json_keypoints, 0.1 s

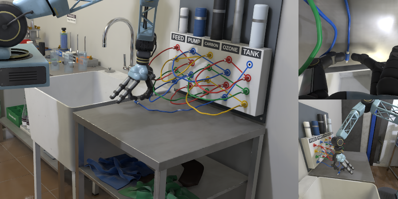R 655 290 876, -6 4 -100, -99 -14 6, 15, tips 0 -20 157, 30 125 157, 0 18 160, -30 125 157. Base. Camera -33 -1335 1436, 40 87 -30, 91 -40 5
{"arm": {"points": [662.5, 285.5, 995.6, 672.2, 292.3, 875.0, 637.9, 287.5, 877.0], "thumb": [0.0, -20.3, 157.3], "index": [30.3, 124.6, 157.1], "middle": [0.0, 17.7, 159.6], "ring": [-30.3, 124.7, 157.0]}, "base": [0.0, 0.0, 0.000]}

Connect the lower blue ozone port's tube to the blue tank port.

{"arm": {"points": [662.4, 285.7, 978.5, 672.4, 292.5, 857.8, 637.9, 287.6, 859.7], "thumb": [0.0, -19.8, 157.0], "index": [30.3, 124.7, 157.3], "middle": [0.0, 18.3, 159.8], "ring": [-30.3, 124.1, 157.4]}, "base": [-0.1, 0.0, 0.000]}
